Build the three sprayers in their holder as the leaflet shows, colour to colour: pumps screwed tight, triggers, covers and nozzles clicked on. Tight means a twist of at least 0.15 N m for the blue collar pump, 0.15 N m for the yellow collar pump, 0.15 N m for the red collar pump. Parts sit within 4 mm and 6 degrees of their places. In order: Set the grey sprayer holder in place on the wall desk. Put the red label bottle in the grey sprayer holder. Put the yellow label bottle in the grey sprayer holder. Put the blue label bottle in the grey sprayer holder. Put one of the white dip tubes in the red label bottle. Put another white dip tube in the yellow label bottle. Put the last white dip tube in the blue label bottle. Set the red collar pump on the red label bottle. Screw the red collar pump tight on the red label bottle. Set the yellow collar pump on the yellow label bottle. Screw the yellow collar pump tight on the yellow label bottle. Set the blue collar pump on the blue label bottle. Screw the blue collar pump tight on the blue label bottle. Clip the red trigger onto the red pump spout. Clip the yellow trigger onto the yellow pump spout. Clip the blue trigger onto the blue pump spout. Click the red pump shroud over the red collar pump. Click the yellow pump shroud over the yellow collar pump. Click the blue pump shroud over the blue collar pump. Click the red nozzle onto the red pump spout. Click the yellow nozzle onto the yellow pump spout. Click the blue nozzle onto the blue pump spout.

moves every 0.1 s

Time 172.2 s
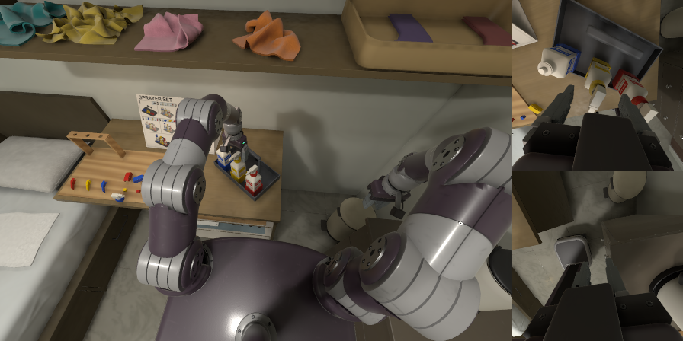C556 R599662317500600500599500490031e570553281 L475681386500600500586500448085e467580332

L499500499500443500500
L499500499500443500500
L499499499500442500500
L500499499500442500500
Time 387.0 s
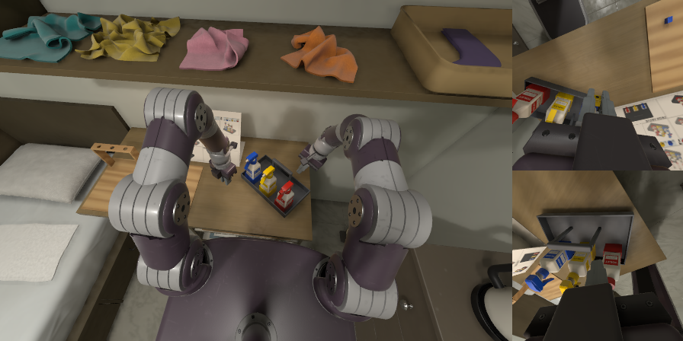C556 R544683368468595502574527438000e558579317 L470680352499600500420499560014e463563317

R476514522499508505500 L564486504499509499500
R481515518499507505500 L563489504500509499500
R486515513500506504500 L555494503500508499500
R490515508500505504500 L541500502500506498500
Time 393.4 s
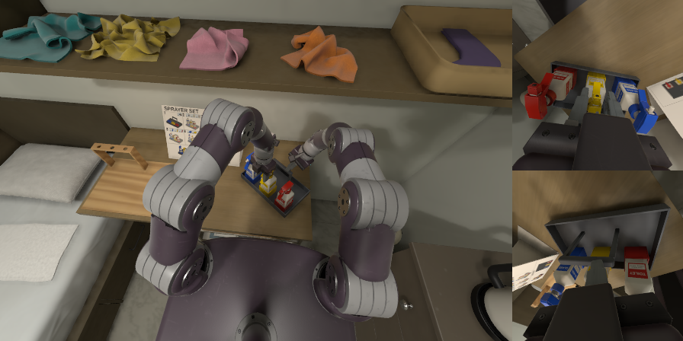C556 R536694377461592505564531430000e555593325 L505683359499600500430499571034e485572320

hold
R500495499 L499495499
R500484499 L499487500
R502475497500499499500 L499481499500499500500
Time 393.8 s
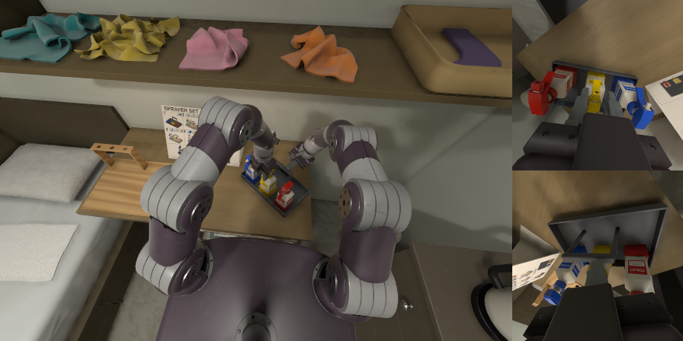C556 R536690376461592505564531430000e555591323 L504680359499600500430499571034e484570318

R506474492501496497500 L498479498500498500500
R515475485502493496500 L494481498500498500500
R526477475503491494500 L489486499500498500500
R535480466503489493500 L483491499500497500500
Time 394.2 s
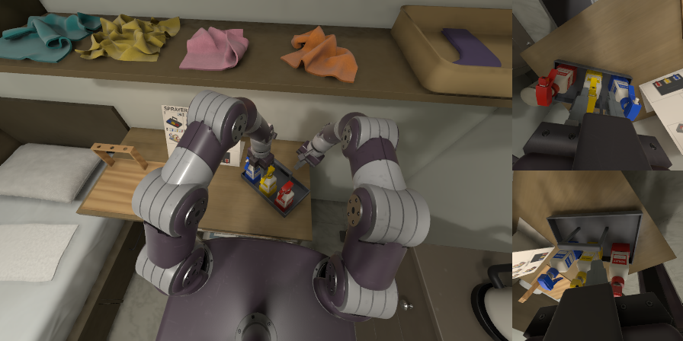C556 R545679369467594505573529438000e557579317 L501673359500600501427499568034e481565316

R540482461502488492500 L476494498500495500500
R542484459502488491500 L469497498500494500500
R542486458501487491500 L463501499500494500500
R542487458501487491500 L460504499500494500500
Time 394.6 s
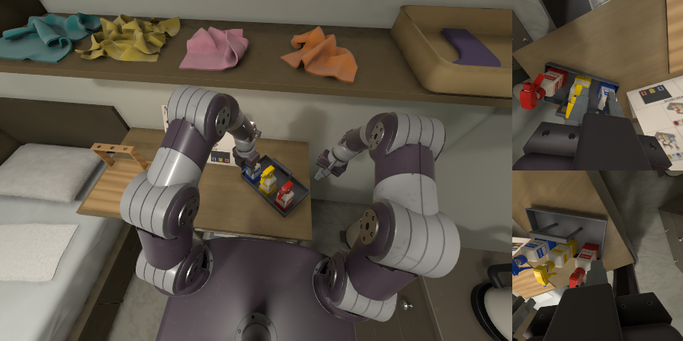C556 R564673351478597504586521454000e563567306 L487672359500600501421500562034e474562315

R543487458501487491500 L459506498500493501500
R543488458500487491500 L459506498500493501500
R543488458500487491500 L459506498500493500500
R543488457499486491500 L459507498500493500500
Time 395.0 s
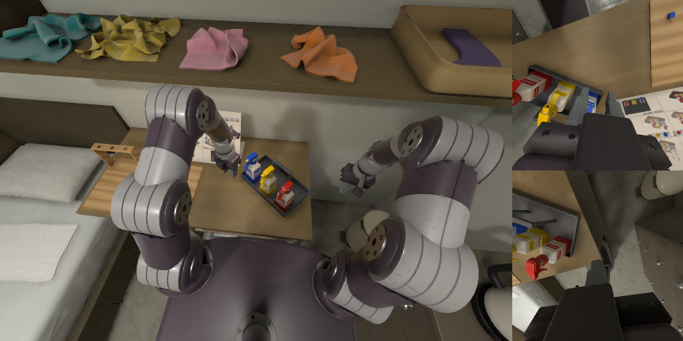C556 R583668333490599503596511473000e568559293 L469675358501600500415500553034e464561317

R543487458499487491500 L459506499500493501500
R539487463499488492500 L463504499500494501500
R531489470498490494500 L470503498500495501500
R520493480498494496500 L481502498500496501500
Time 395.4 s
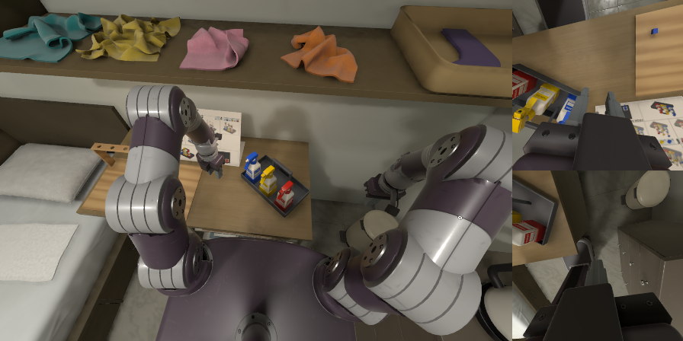C556 R597663320498600502599502488000e571554283 L455677358500600500411500546034e455562318

R509497491 L492500499
R502499497
hold
R500499499500500499500
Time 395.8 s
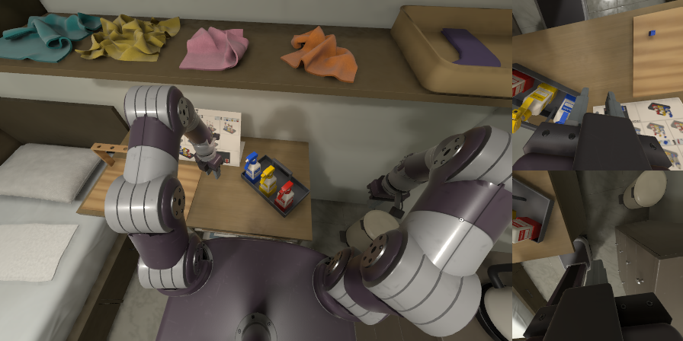C556 R599663318500600501599500489000e571554282 L453677358500600500410500544034e454562318

hold
hold
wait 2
L499500498
hold
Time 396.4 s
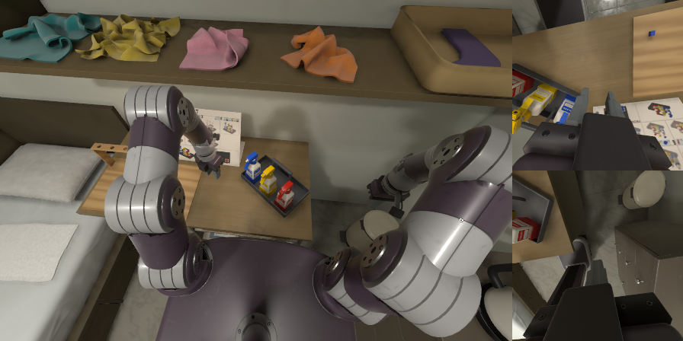C556 R600663318500600501599500489000e571553282 L453677358500600500410500544034e454562318

hold
hold
L500499499 B495500500
B483499500
B470498501
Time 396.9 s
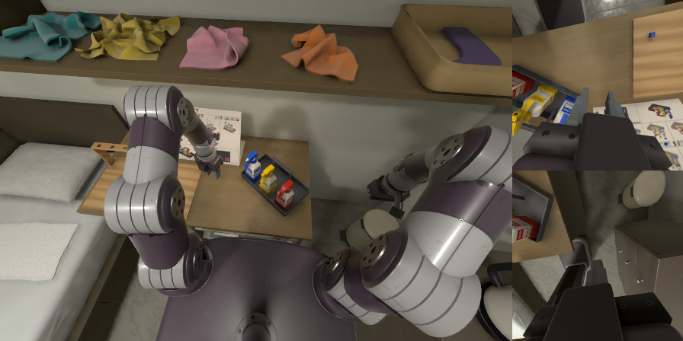C557 R600663317500600500599500489000e571553279 L453678356500600499410500544034e454562315

B463498501
B466498500
B478499500
hold
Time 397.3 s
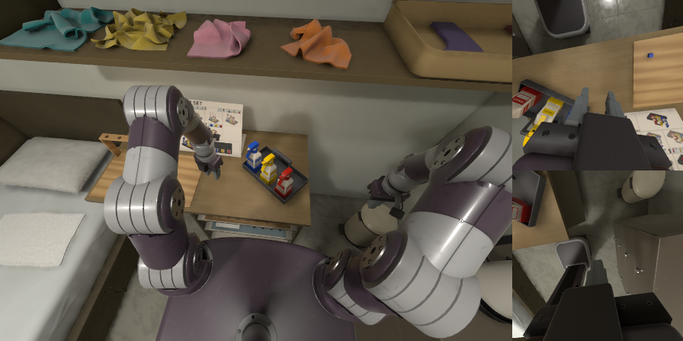C556 R600662320500600502599500489000e571554286 L453676359500600501410499544034e455562322

hold
hold
hold
hold
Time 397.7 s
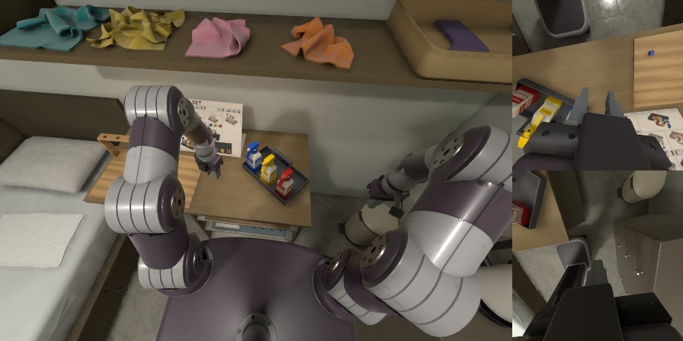C557 R600663317500600501599500489000e571554280 L453678357500600499410500545034e454562316

hold
hold
hold
hold
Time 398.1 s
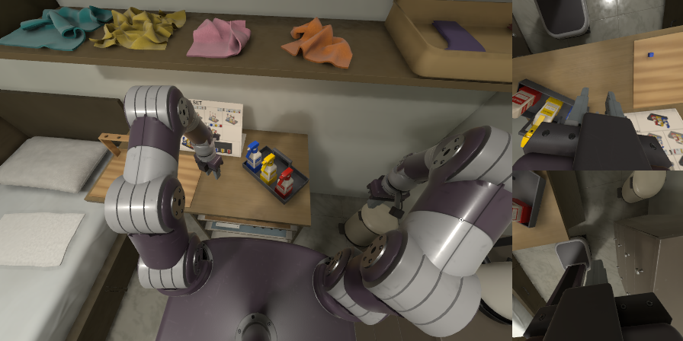C556 R600663318500600501599500489000e571554282 L453677358500600500410500544034e454562318

hold
L486508498500498500500
L472518498500495500500
L459525499500493500500
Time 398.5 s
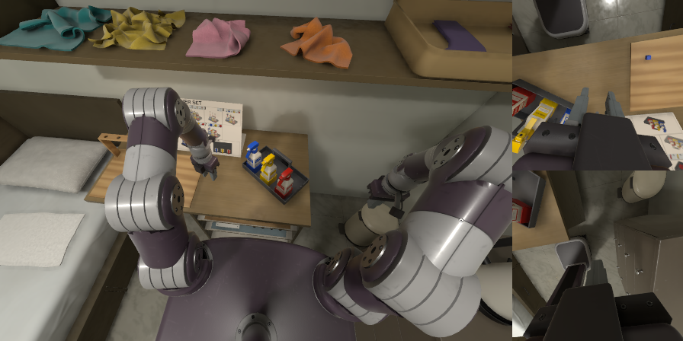C556 R599663318500600501599500489000e571553282 L447681358500600500409500541034e450565320

L450529500501492500500
L446531500501492500500
L445531499500491500500
L446532498500491501500
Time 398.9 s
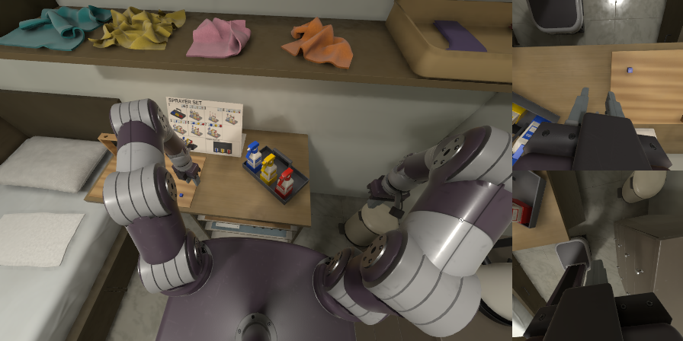C556 R600663318500600501599500489000e571553282 L425695357501600499404501529034e435577325

L448534499501491501500
L454535499501492501500
L462535499501493501500
L476530499501495502500
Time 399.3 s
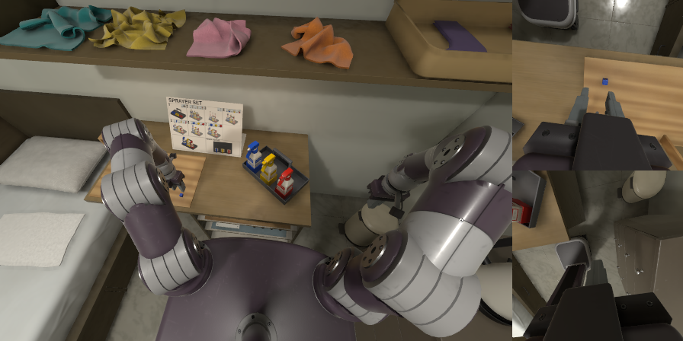C556 R600662318500600501599500489000e571553282 L405711357501600500402501517034e421593327

L489521500501497502500
L497511499500498501500
L500504499
L500501499
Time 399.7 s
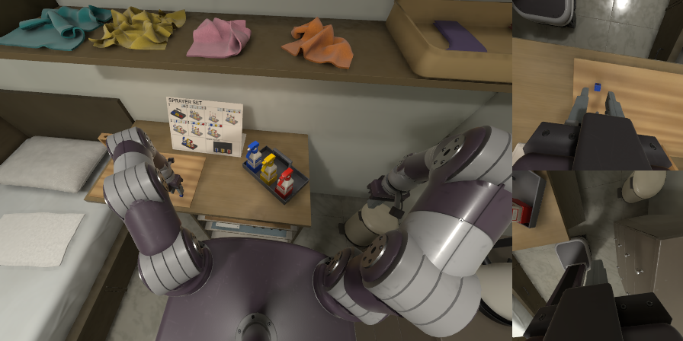C556 R600663318500600501599500489000e571553282 L402717357500600499401501514034e419599327

hold
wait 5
L501499499
hold
hold
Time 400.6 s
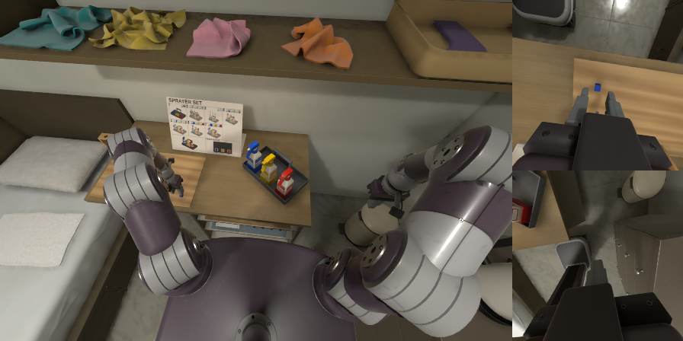C556 R600663318500600501599500489000e571553282 L402718357500600500401500514034e419599327

hold
L500505499501499500500
L500511498501497500500
L500517498500497500500
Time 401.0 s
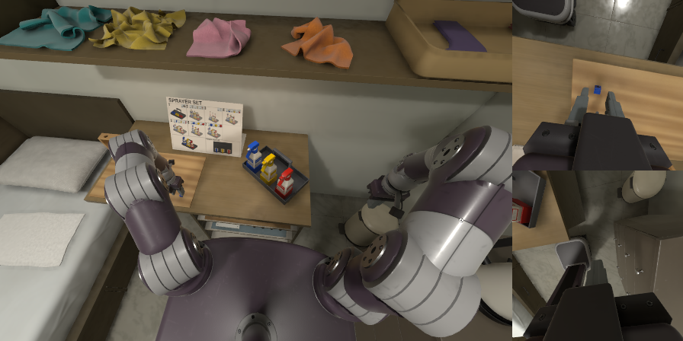C556 R600663318500600501599500489000e571553282 L402721357500600500401500511034e419601328

L500520498500497500500
L500519499
L500514499
L500508499
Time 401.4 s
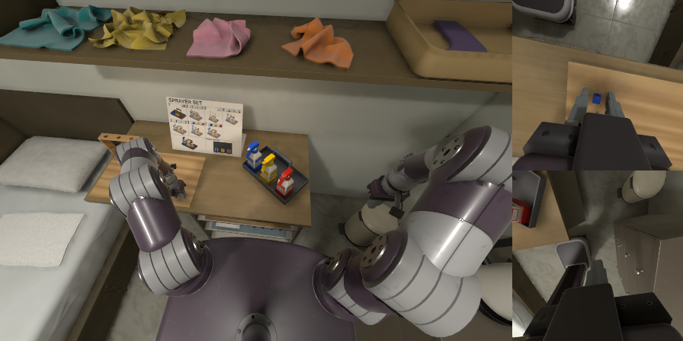C556 R600662318500600501599500489000e571553282 L402729356500600500400500510034e418609328

L500504499
hold
hold
hold
L501499499501500500467
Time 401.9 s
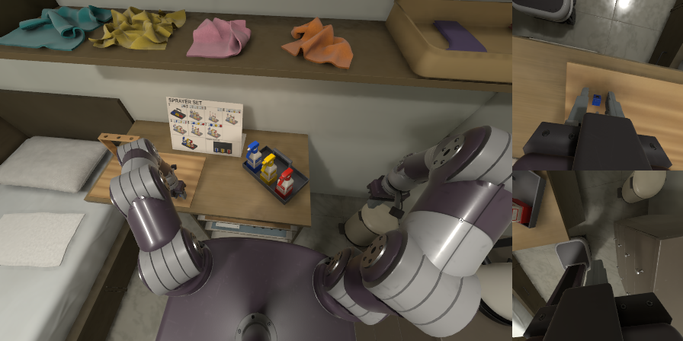C556 R600663318500600501599500489000e571553282 L402730356500600500400500510034e418610329

hold
L500499499500500500500
hold
R495501505 L500493500
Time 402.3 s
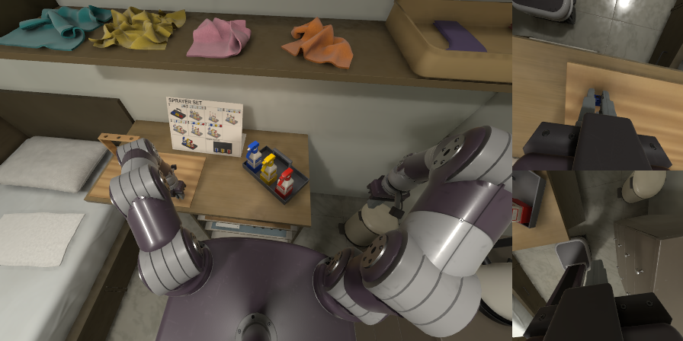C556 R599663318500600501599500489000e571553282 L402730356500600500400500509014e418610328

R486505516501500501500 L500482499
R476509528502499502500 L504474501500502500500
R468511537503499503500 L511471503500504500500
R464511543504499504500 L521469507499507500500
